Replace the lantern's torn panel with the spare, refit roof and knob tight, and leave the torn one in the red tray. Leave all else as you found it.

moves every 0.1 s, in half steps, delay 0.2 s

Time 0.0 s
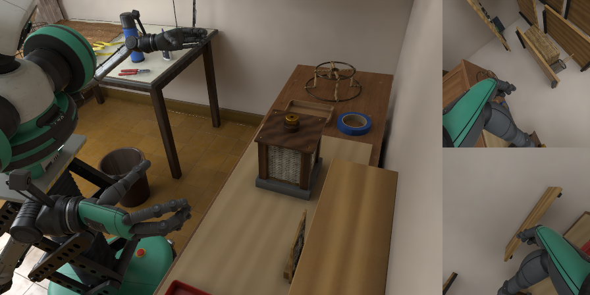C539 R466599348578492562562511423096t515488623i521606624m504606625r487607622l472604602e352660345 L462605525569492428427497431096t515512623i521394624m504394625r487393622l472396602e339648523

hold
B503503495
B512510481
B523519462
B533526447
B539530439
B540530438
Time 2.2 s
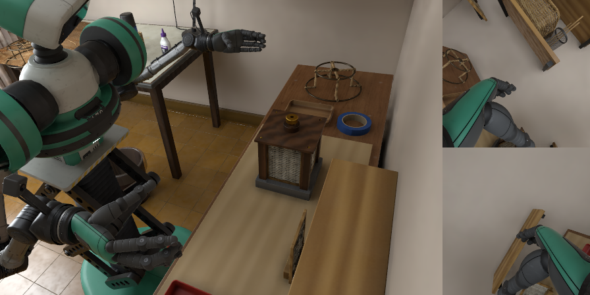C539 R467599333592492539540511409096t515488623i521606624m504606625r487607622l472604602e356660359 L509605505548492413412497452096t515512623i521394624m504394625r487394622l472396602e389648535

Lr503550448l507560468
Ll505537455
Ll501510466
Ll500500486
Lr500499495l500499494
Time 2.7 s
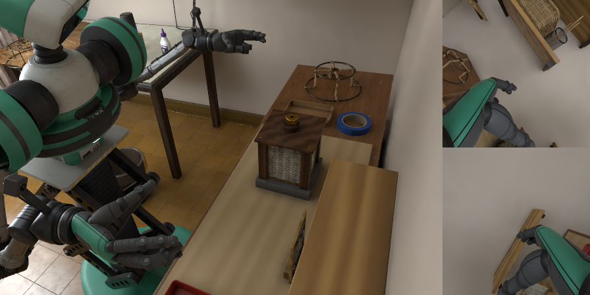C539 R467599333592492539540511409096t515488623i521606624m504606625r487607622l472604602e356660359 L509605505548492413412497452096t515512623i523394624m506394625r490461572l479462570e389648535

hold
Ri501500500r500489501l500498501 Lr500500498
Ri502500500m501500500r500458494l502476507 Lr500500499
Ri502500500m502500500r502437467l506446496
Rm502500500r503451448l507440468
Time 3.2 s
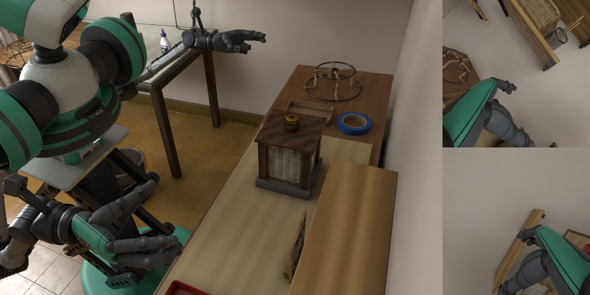C539 R467599333592492539540511409096t515488623i522605624m504606625r487599622l472602603e356660359 L509605505548492413412497452096t515512623i523394624m506394625r490460567l479461560e389648535

Rl505463455
Rl501490466
Rl500500486
Rr500500498l500502495
Rr500500496l500501497 L502500499
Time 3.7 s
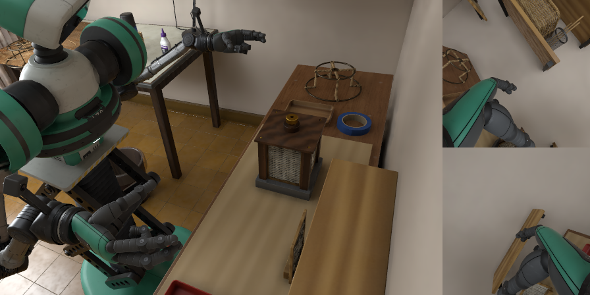C539 R467599333592492539540511409096t515488623i523606624m506606625r490540571l479538564e356660359 L509605505548492413412497452096t515512623i523394624m506394625r490460566l479461560e389648535

L502500493498502501500
L508500484494506502500
L515502470490512503500
L521502458485516504500
L525502445484520505500
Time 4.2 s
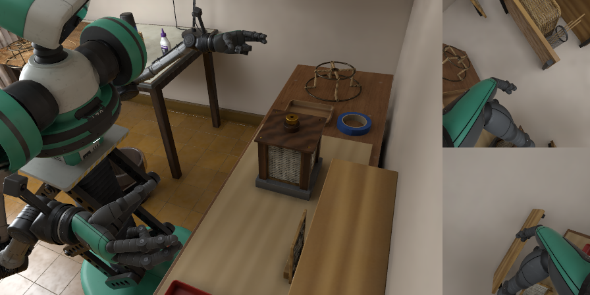C539 R467599333592492539540511409096t515488623i523606624m506606625r490540567l478539560e356660359 L510605503546490412411495455096t515512623i523394624m506394625r490460566l479461560e390648535

L528504432482522509500
L531506420483526511500e563506509
L530510410486530511500e572508504
L529512401493534508500e580510498
L526514398504534502500e582510491
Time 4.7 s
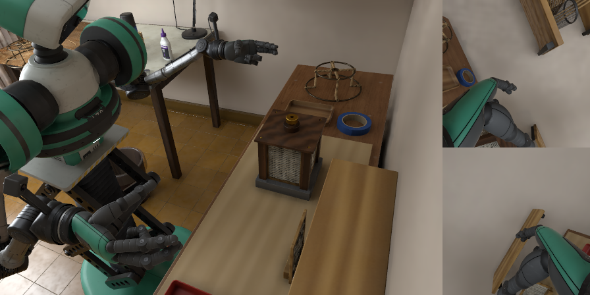C539 R467599333592492539540511409096t515488623i523606624m506606625r490540567l478539560e356660359 L516606486529479407405484474096t515512623i523394624m506394625r490460566l479461560e402649538

L522514396517532492500e585510481
L518514397525530483500e586510473
L512510396529532475500e586508467
L508508394532534470500e590502465
L502504394534536465500e592492465
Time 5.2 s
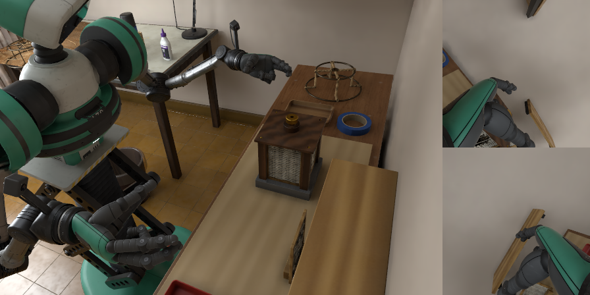C539 R467599333592492539540511409096t515488623i523606624m506606625r490540567l478539560e356660359 L521610460500488401401489501096t515512623i523394624m506394625r490460566l479461560e423652534

L498504394537536463500e594484464
L493504398539538459500e591474464
L491504405541538455500e590464465
L490504416541538452500e586456467
L491506428541538449500e582450468
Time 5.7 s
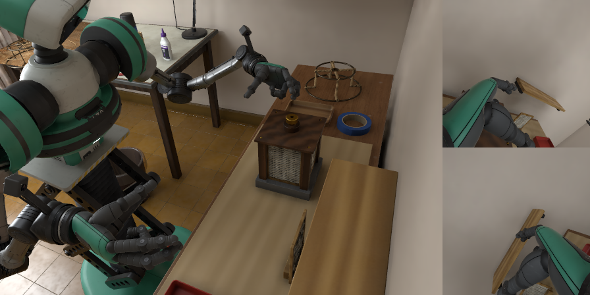C539 R467599333592492539540511409096t515488623i523606624m506606625r490540567l478539560e356660359 L519613434469522407407515534096t515512623i523394624m506394625r490460566l479461560e446650525

L496506440541536449500e576444470
L500506454541536449500e570438475
L504506469541534452500e564434478
L509504483540532453500e556432481
L516500495538530455500e548430483
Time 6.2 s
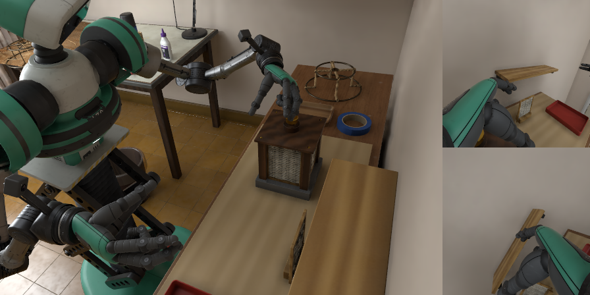C539 R467599333592492539540511409096t515488623i523606624m506606625r490540567l478539560e356660359 L518617419462566435435530569096t515512623i523394624m506394625r490460566l479461560e466637517

L521498507538528457500e540430486
L524492517536526461500e534432491
L526492523532522467500e528436493
L527488527530520471500e522442495
L526486530529518475500e518444496
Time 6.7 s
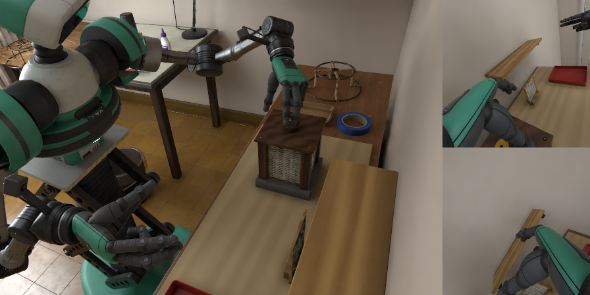C539 R467599333592492539540511409096t515488623i523606624m506606625r490540567l478539560e356660359 L523618421478593469466522591096t515512623i523394624m506394625r490460566l479461560e477620513

L525484531525516477500e513452497
L522484531521512481500e508458501
L517484528519510485500e506464501
L514488524514508489500e504472502
L512490518511506491500e503480500
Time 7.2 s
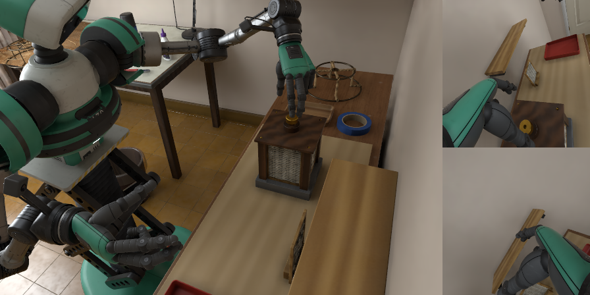C539 R467599333592492539540511409096t515488623i523606624m506606625r490540567l478539560e356660359 L530615430495600493482506598096t515512623i523394624m506394625r490460566l479461560e481607512

L508494514506504495500e501488502
L504494505503502498500
hold
hold
hold
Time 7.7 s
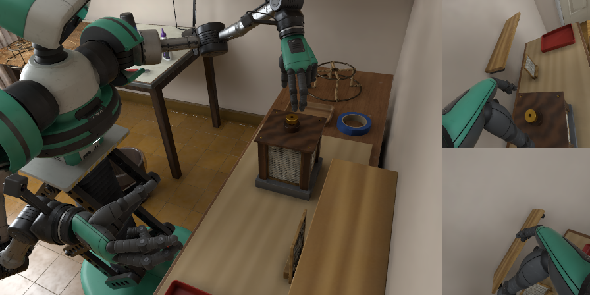C539 R467599333592492539540511409096t515488623i523606624m506606625r490540567l478539560e356660359 L533613434500600500486500599096t515512623i523394624m506394625r490460566l479461560e482602512

L500504500500508500500t500497501i500506501m500503500
L500508500500518500500t500492501i500511501m500508500
L500512500500528500500t500488501i500514501m500512500
L500514500500536500500t500489500i501512500m500512500
L502516499500540500500t500489500i501511500m500512500
L502516499500540500500t500488500i500511500m500512500
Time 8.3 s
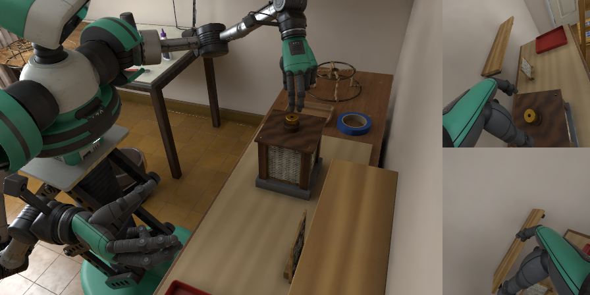C539 R467599333592492539540511409096t515488623i523606624m506606625r490540567l478539560e356660359 L533615434500600500497500600085t515504624i523406626m506402625r490460566l479461560e483603510

L502516499500538500500t500486500i500511500m500512500
L500516500502538499500t500488500i500505500m500511500
L500516500500538500500t500497500i500504500m500505500
L500516500500538500500t500498500m500504500
L502518499500538500500i500502500m500501500
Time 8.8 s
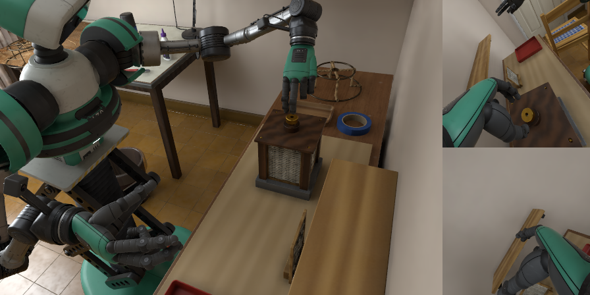C539 R467599333592492539540511409096t515488623i523606624m506606625r490540567l478539560e356660359 L533619433500600500530500595048t515485624i524423626m506421625r490460566l479461560e484602503

L500516497502538499500t500491499i500505499m500505499r500499498l500500498
L499516498502536499500t500499500i500501500m500501500r500499500l501500500
L500516500500530500500t499500500i500499500r500500501
L501520502500524500500t500502500l500500501
L500524500500518500500t500498500i500503500m500503500
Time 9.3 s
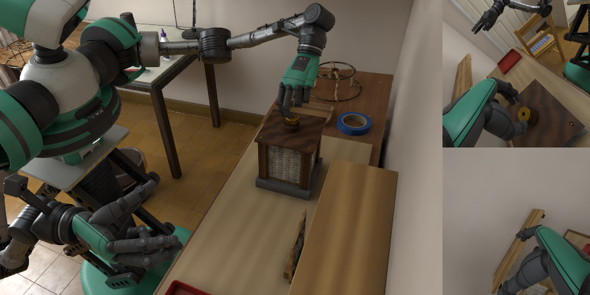C539 R467599333592492539540511409096t515488623i523606624m506606625r490540567l478539560e356660359 L533623433500600500560500580037t515479624i524427625m506426625r490459565l479461559e485600493

L500524500502514499500t500495500i500505500m500505500
L500522500500512500500i500505500
L500514500500508500500t500496500i500505500m501505500
Lt500496500i500504500
Lm500503500
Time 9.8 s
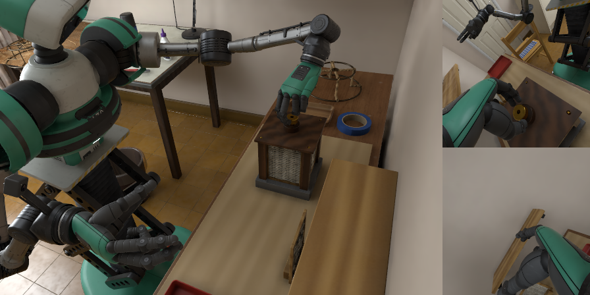C539 R467599333592492539540511409096t515488623i523606624m506606625r490540567l478539560e356660359 L534629433500600500572500570033t515477624i524430625m506430625r490460566l479461560e486600488

Lt500495499i500502499m500502499r500500499l500500499
Lt501487497i499506499m499506498r500500497l501500497
Lt502479494i499509497m499510496
Lr500500497l501499497
Lt502480494i499510497m500511496r500500497l501500497
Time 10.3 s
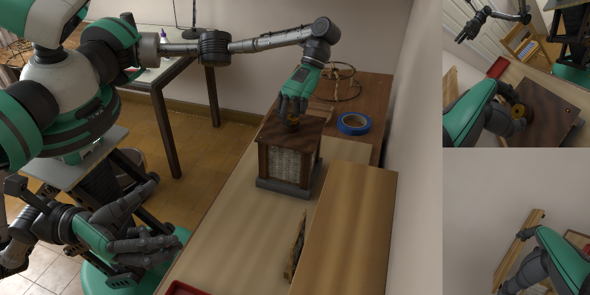C539 R467599333592492539540511409096t515488623i523606624m506606625r490540567l478539560e356660359 L534630433500600500573500568025t515474624i524435625m506433625r490460564l479461558e485600488

Lt501481495i499508498r500500497l500500498
Lt501482495m500510497r500500497l500500498
Lt501483495i498507498m500509497r500500497l500500498
L500498500t501486497i499506499m500507498l500499498
Lt500488497i499505499m500506498r500499498l500499498
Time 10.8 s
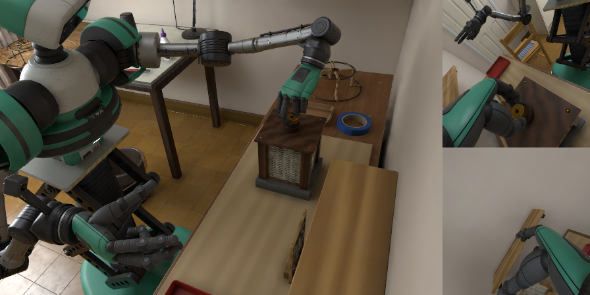C539 R467599333592492539540511409096t515488623i523606624m506606625r490540567l478539560e356660359 L534630433500600500573500569024t515474624i524436625m506434625r491460560l479461554e486600488

Lt500490498i499504499
Lt500492498i499503499m500505498r499499498l500499499
Lt500494499m500504499r499499499
Lt500495499i500502500m500503499r499498500
L502498499500476500500m500504499l500500501
L503498500500430500500r500499501e493534582
L502498503500394500500i500502499m500503499r500500501
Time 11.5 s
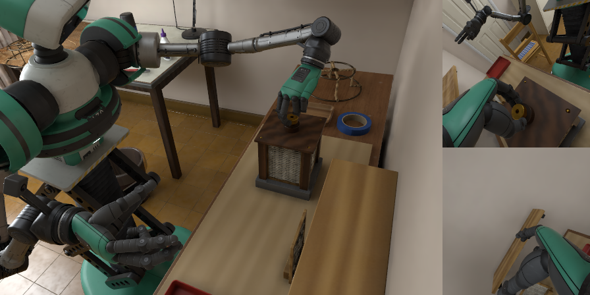C539 R467599333592492539540511409096t515488623i523606624m506606625r490540567l478539560e356660359 L534630433500600500572500569026t515475624i524435625m507433625r490458557l478459552e485600488

L498498504500380500500t500496499i499502499m500502499r500501502l501501501
L500498503497378500500t500498499i499502499r500501502l501501502
L498498501497378500500t501497499i499503499r500501502e469508593
L500498500497378500500t502493499i499505499m499505499
L501498502497378500500t502488497i499507498m499508497r500499499l500499499
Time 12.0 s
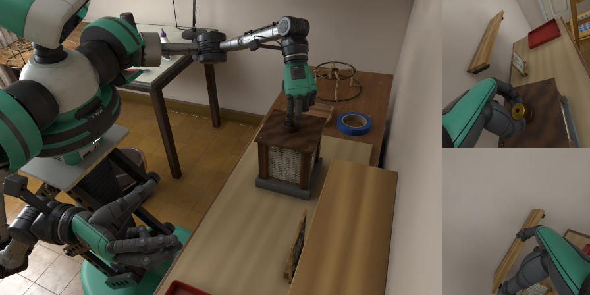C539 R467599333591492540540511409096t515488623i523606624m506606625r490540567l478539560e356660359 L534630433500600501490499599026t514474624i524433625m507433625r490459560l479460554e481609511

L501498502497378500500t502484496i499510498m499510497r500499498l500499498
L500498503499378498500t502486497i499509498m500508497r500499497
L501498502500378500500t501487497i498508498l500499498
L501498502498378501500t501490498i498507498m500506498r500499498
L500498500498380501500t500493498i498505498m500505498r500499498
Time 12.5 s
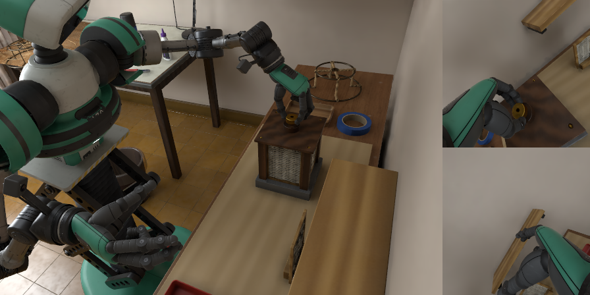C539 R467599333592492539540511409096t515488623i523606624m506606625r490540567l478539560e356660359 L533630433500600500409500541024t515473624i525434626m506434625r490458558l478459552e478608519

L498500501500380500500t500495499i499504499m500503499e524486405
L496500498501388502500t500496499i499503499m500502499r500500501e524440417
L496500498501402502500t500494499i499504499m500503499l501501501
L497500500501412502500t501492499i499506499m500505499
L496500498501408502500t501490498i499507498m500506498r500500499
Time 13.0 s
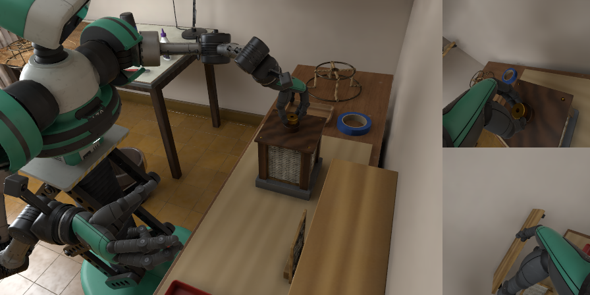C539 R467599333592492539540511409096t515488623i523606624m506606625r490540567l478539560e356660359 L534630433500600500416500445025t515474624i524433625m506433625r490457557l478458551e485604499

L496502498500396503500l500499499
L497500500498412501500t500496499i499504499m500503499
L497498500500452500500t499501500i499500500m500499500r500500501l500500501e487460452
Lt499501500i500499500m500499500r500500501l500501501
L497500500498498501500t500502500i500498500m500498500
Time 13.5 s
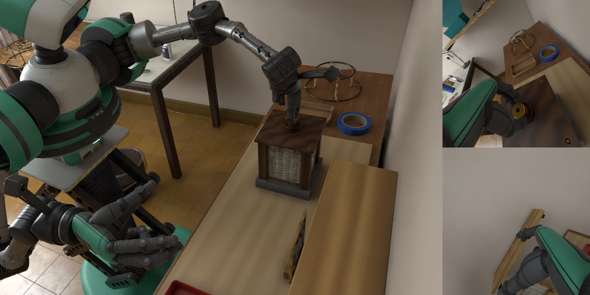C539 R467599333592492539540511409096t515488623i523606624m506606625r490540567l478539560e356660359 L534629433501600500478500402025t516474624i524433625m506433625r490457556l478458551e484578482

L497502500498500501500t500502500i500498500m500498500
Lt500503500i500497500m500496500
Lt500505500i500494500m500495500r500500502l500500502
Li500496500r500499504l500500503
Lr500502506l500500503
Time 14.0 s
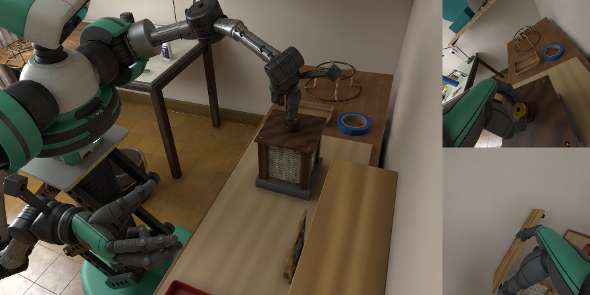C539 R467599333592492539540511409096t515488623i523606624m506606625r490540567l478539560e356660359 L534629433500600500481500402033t515477624i524429626m507429625r490457558l478459552e483576479

L500498500500506500500r500501503l500500503
Re501500502 L502498499500542500500r500500502l501502504e496476531
L503498500500586500500r500500502
L502496503502612499500e495468596
L500496503500618497500l500500501
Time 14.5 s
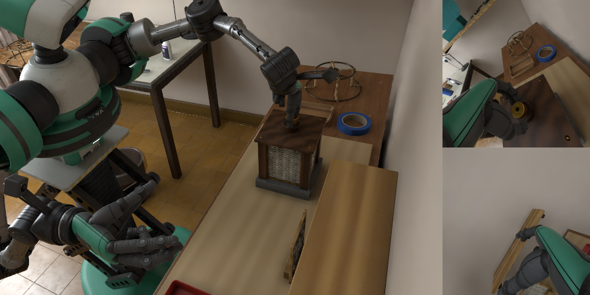C539 R467599333591492540540511409096t515488623i523606624m506606625r490540567l478539560e356660359 L534630433500600500463500407039t515480624i524426626m507426625r490458563l478460558e483575481

L500496500499620498500r500501501e486492611
L500500500500620500500
L500500500502620499500r500501501
L500498500500620500500e476526595
L500498503500616500500
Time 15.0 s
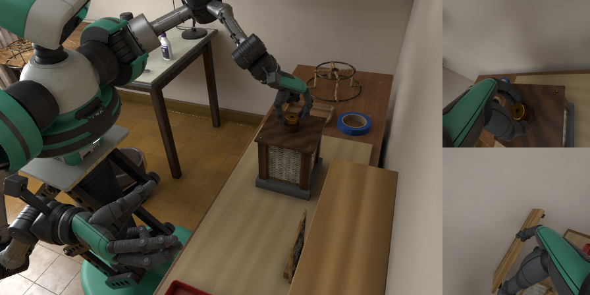C539 R467599333591492540540511409096t515488623i523606624m506606625r490540567l478539560e356660359 L534630433500600501401500484039t515480624i524426626m507426625r490459566l478461559e480571507

L500498503499612498500
L500500503497606500500
L501498502498604501500e497526515
L503498500498602501500
L502498499497600500500e520542477
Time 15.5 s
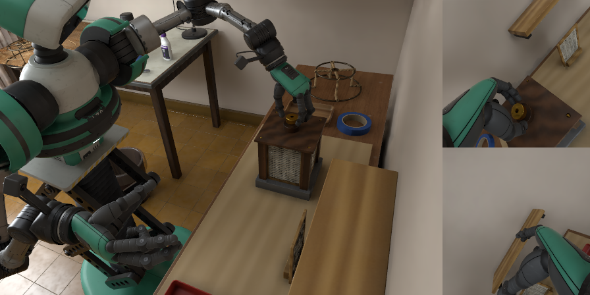C539 R467599333591492540540511409096t515488623i523606624m506606625r490540567l478539560e356660359 L533629433500600501431499572039t515480624i524426626m507426625r490460566l478461559e476579524

L500500500498600501500t500498500i500503500m500502500
L501500502500608503500t500495500i500506500m500505500
L503498500500616500500m500505500
L502502499500620500500t500496500i500505500m500505500
L499502498501616502500t500499500i500501500m500501500
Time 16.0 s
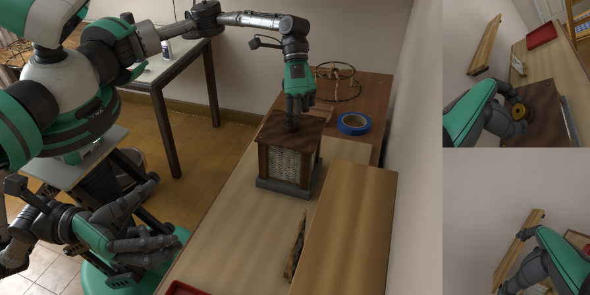C539 R467599333592492539540511409096t515488623i523606624m506606625r490540567l478539560e356660359 L534629434501600501514499599033t515477624i524430626m507429625r490460566l478461559e480587517

L497500500500580503500t500496499i499503499m500502499
L497498500501536502500t501490497i499506498m500504498r500500497l501500498
L498500501503510500500t501481495i499510497m499509497
L498498501503498500500r500500497l501499497
L500498500501462502500r500500497e496496549
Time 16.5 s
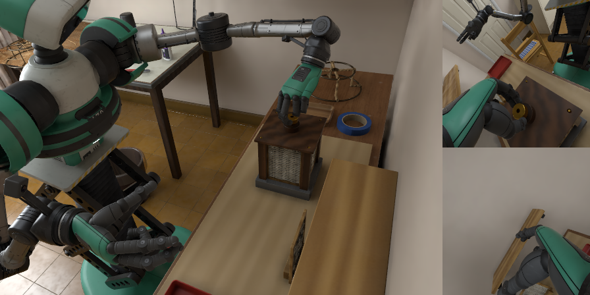C539 R467599333592492539540511409096t515488623i523606624m506606625r490540567l478539560e356660359 L534629433501600499572500569025t516474624i524434625m506433624r490460564l479461558e486589493

L500498500500418500500t501486497i499507499m500505499r500500497l501500498
L498498501500390500500t501489497i499505499m500503499r500500497l500500498
L496498501497380500500t501487497i498507499m500504499r500500497l500500498e467490623
L497498500497384500500m500505498l500500498
L499498498497388500500r500499497l500499498
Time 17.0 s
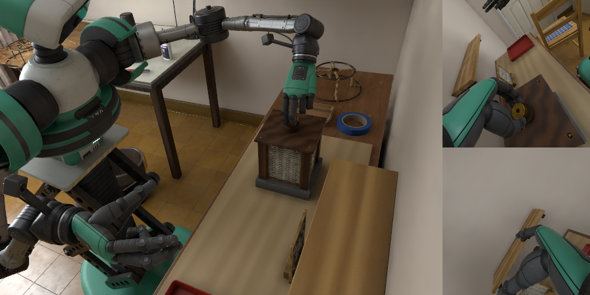C539 R467599333591492540540511409096t515488623i523606624m506606625r490540567l478539560e356660359 L534630434500600501525499597024t515473624i524434625m506434625r491460560l479460555e483589508

L499500498497394500500t502489497i499507498l500499498
L500498500497396500500t503491498i499505498m501504499e482474529
L502498499497396500500t503492498m501503499r499499499l500499499
L502498499500394500500t503493499i499504499l500499499
L502498499500390500500t503490498i499506499m500505499r499498499e513470462
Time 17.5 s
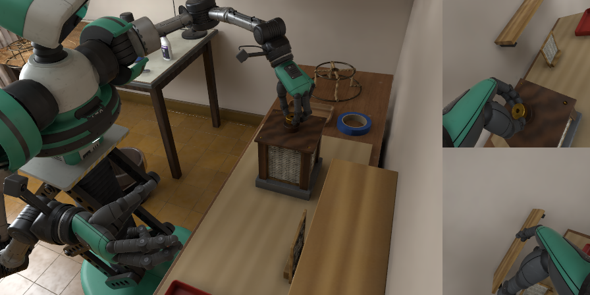C539 R467599333591492540540511409096t515488623i523606624m506606625r490540567l478539560e356660360 L534629433500600500438500578024t514473624i524434625m506433625r491459557l479459552e476584525

L502498499500386500500t503487497i499507498m500506498
L502498499499382498500e523466423
L500498497502378499500t502489497i499506498m500505498
L500498497502376499500t502490498m500504499
L500498497501378502500i499505499e519490385
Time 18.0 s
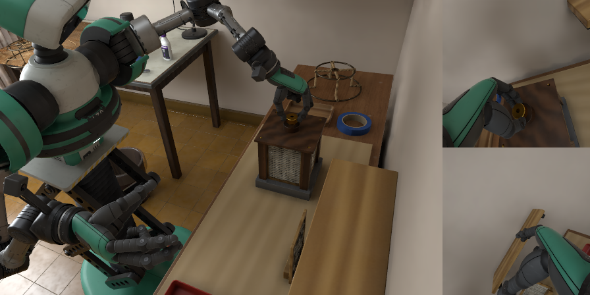C539 R467599333592492539540511409096t515488623i523606624m506606625r490540567l478539560e356660359 L534629433499600499400499494024t515473624i524434625m507434625r490457556l478458551e479577516

L500500497501378502500t503489498i499506499e508488384
L499502498501378502500e497480377
L499500498503384500500t503492498i499504499m500504499e487478380
L500500497503420500500t501497499i499502499m500501499
L500500497501462502500t499501500i500500499m500499500
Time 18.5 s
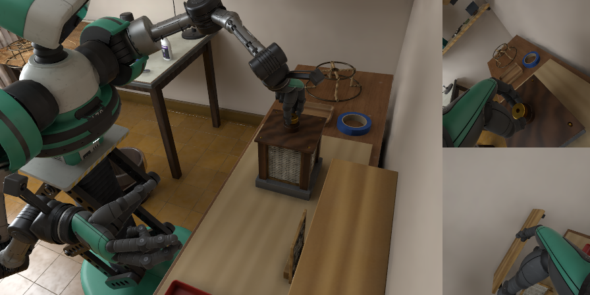C539 R467599333592492539540511409096t515488623i523606624m506606625r490540567l478539560e356660359 L534629433500600499456499410024t515473624i524434625m507433625r490457556l478458551e483573488

Lt499502500i500499500
L500500500500498500500t500503500i500499500m500499500
Lt500503500i500498500m500498500
L499498498t500505500i500495500m500495500r500500501l500500501
Li500494500m500494500r500502504l501502503
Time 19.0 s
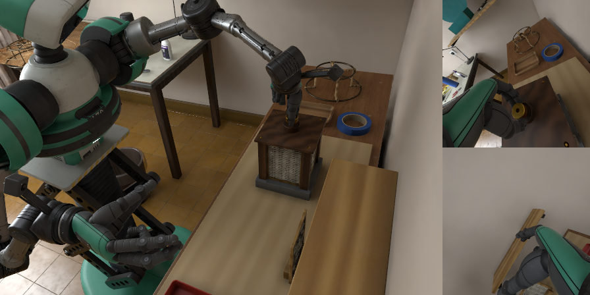C539 R467599333592492539540511409096t515488623i523606624m506606625r490540567l478539560e356660359 L534629433500600500480500402029t514476624i524432625m507431625r490457556l478458551e481572478

Lt501503500m500496500r500501503l500501503
Lr500502506l501502505
L501500502500524500500l500501503
L501498502500568500500r500500504e498472558
L500498503500604500500r500500502l500500502
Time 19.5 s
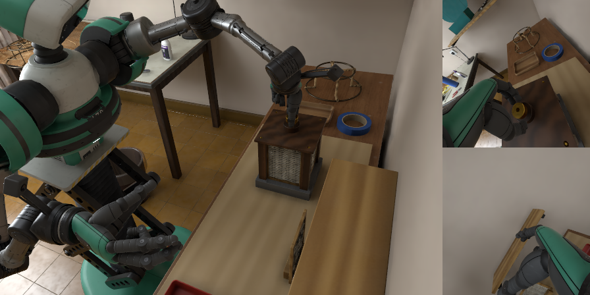C539 R467599333592492539540511409096t515488623i523606624m506606625r490540567l478539560e356660359 L534629433500600500480500402040t515480624i524426625m507425625r490460561l478460556e481572477

L497496502500618497500r500500502
L498498501500620497500r500500502e490490613
L500498500502620499500l501500501
L500500500500620500500l501500501e480512610
L498500501500620500500
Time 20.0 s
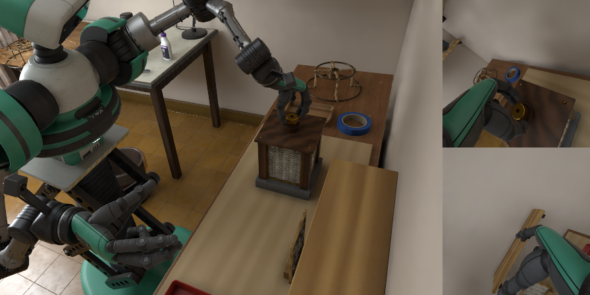C539 R467599333591492540540511409096t515488623i523606624m506606625r490540567l478539560e356660359 L534629433500600500410500456040t515480624i524426625m507425625r490460565l478461558e480567498

L500500503500616500500
L500500503500610500500e482536570
L501500502499606498500
L500498500497602500500
L501500502498598501500
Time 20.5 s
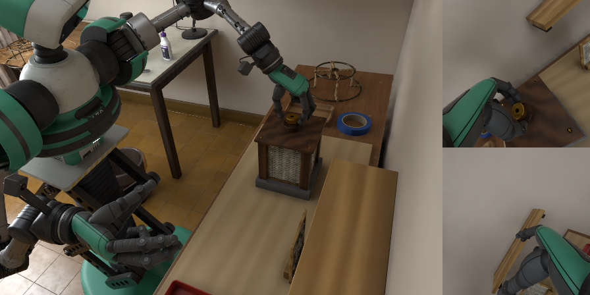C539 R467599333591492540540511409096t515488623i523606624m506606625r490540567l478539560e356660359 L533629433500600501415499552040t515480624i524426625m507425625r490459566l479461559e476573521

L503498500498598501500
L503500500498602501500e525556470
L501500502500606503500t500496500i499504500m500504500
L501502502501612502500
L502500499500618500500t500496500i500504500m500504500
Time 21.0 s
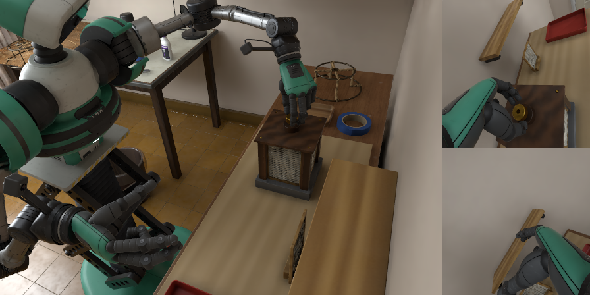C539 R467599333592492539540511409096t515488623i523606624m506606625r490540567l478539560e356660359 L534629433501600500484500599040t515480624i524426625m507425625r490459566l479461559e477583522

L499502498500622503500t500496500i500504500m500504500
L499502498500602503500i500504500m500504500
L496500498500558503500t500501500i500499500m499500500
L497500500501520502500t500494499i500502500m500502500r500500499
L497500502503504500500t501487497i499505499m500505498r500500497l500500497
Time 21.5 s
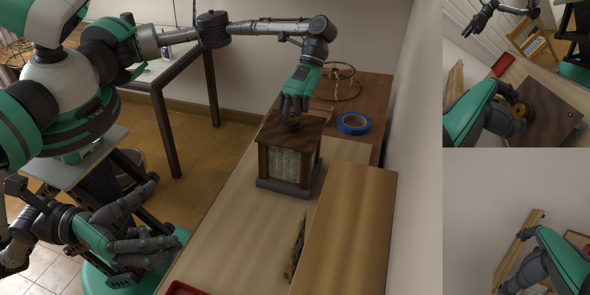C539 R467599333592492539540511409096t515488623i523606624m506606625r490540567l478539560e356660360 L534629433501600499570500572028t515475624i524432625m507432625r490459566l479461559e485588496

L498498501503482500500t501482495i499509498m500508497e499492521
L499498498501440502500i499507498r500500497
L497498500500402500500t502483495i499508498m500508497r500500497l501499498e481494625
L497496500498384501500m500508498l501499498
L497496500497382500500r500500497l501499498
